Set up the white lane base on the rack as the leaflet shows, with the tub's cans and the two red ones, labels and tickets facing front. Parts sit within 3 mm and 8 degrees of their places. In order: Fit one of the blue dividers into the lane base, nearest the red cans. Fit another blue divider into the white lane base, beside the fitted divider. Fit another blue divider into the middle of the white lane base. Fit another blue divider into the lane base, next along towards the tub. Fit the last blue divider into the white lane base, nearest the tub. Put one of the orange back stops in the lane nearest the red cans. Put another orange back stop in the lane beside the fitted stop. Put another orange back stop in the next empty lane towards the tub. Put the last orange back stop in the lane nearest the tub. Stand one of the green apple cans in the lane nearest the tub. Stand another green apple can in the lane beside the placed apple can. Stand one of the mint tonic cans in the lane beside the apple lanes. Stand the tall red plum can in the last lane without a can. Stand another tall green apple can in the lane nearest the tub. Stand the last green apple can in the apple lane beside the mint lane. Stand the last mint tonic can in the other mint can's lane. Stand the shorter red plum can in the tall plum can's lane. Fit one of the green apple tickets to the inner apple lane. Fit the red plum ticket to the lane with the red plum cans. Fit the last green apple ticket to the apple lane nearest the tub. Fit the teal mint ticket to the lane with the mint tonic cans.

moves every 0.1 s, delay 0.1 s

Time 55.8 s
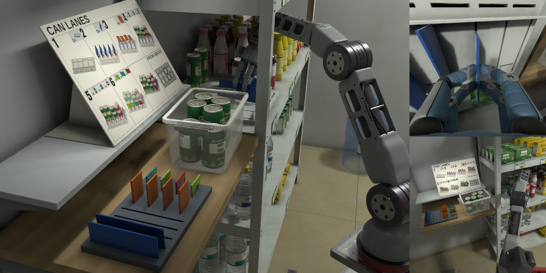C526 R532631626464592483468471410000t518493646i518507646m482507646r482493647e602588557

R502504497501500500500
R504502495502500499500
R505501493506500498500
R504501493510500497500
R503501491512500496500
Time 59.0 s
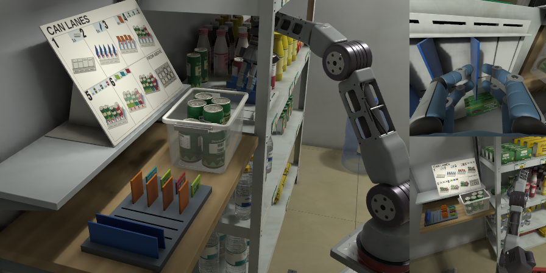C526 R538628620471592473474466410014t518485646i518515647m482515647r482485646e603589558

R548487485475496508500
R546489468479496506500
R536491451487497503500
R527494441493498501500
R518497437497499499500
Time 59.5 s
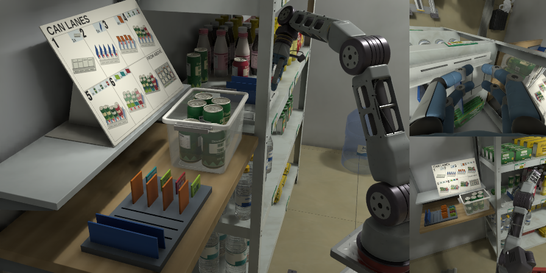C526 R556623605465578448482440422014t518485646i518515647m482515647r482485646e613584554

R513497435500499498500
R509496435501500497500
R505495435502500497500
R499495435503500497500
R493495435504500498500
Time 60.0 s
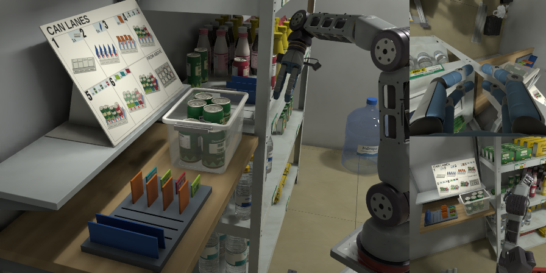C526 R560621569468579449480441422014t518485646i518515647m482515647r482485646e626571519

R487496436504500498500
R482497437504501498500
R478497438504501498500
R475497439504501499500
R473497440504501499500
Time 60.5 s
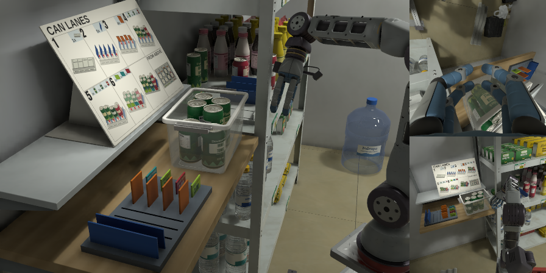C526 R551620538470584455478448417014t518485646i518515647m482515647r482485646e638570502

R472497441503501500500
R471497441503500500500
R470498441503500500500
R469498441503501500500
R469498441503501501500
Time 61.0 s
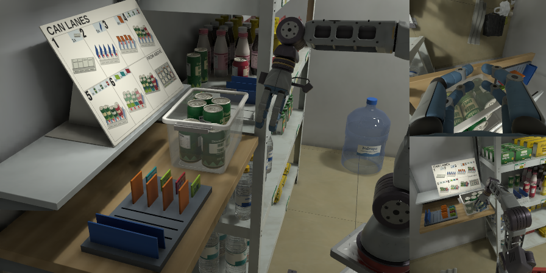C526 R536619509471587461476454414014t518485646i518515647m482515647r482485646e643570502

R468499442503501501500
R467499442503501501500
R465500443503501501500
R463500444503501501500
R460501446503501501500
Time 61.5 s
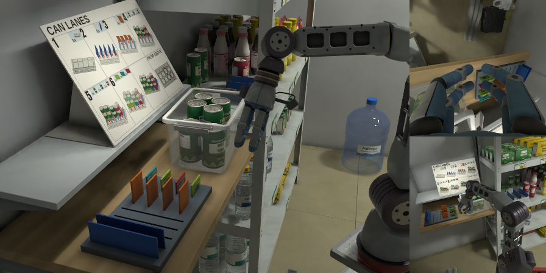C526 R520619481469589468475460412014t518485646i518515647m482515647r482485646e633570506

R458501447503501501500
R456502449503501502500
R454503452503500502500
R452504454503500502500
R451505456503501502500
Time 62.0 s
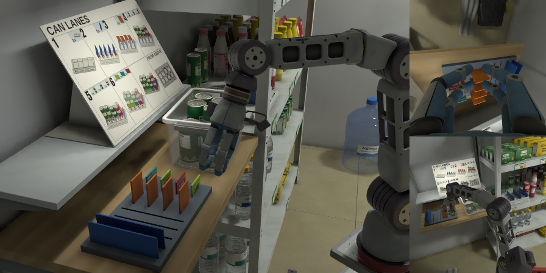C526 R497620456468591474475465410014t518485646i518515647m482515647r482485646e607573498

R450506457503501502500
R450508458504501503500
R450511459504501503500
R451513460504501503500
R457515466503501503500
